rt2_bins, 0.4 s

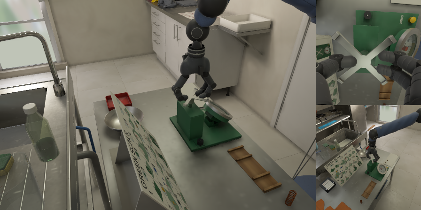R 792 -267 172, 1 1 -100, -100 -1 -1, 39, tips 0 -33 158, 15 28 160, -15 28 160. Base. Camera 1149 414 650, -25 -79 -55, -95 32 -3

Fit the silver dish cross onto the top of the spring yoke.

0 128 128 136 128 128 128 175 128 122 129 128 134 129 128 133 129 128 128 128
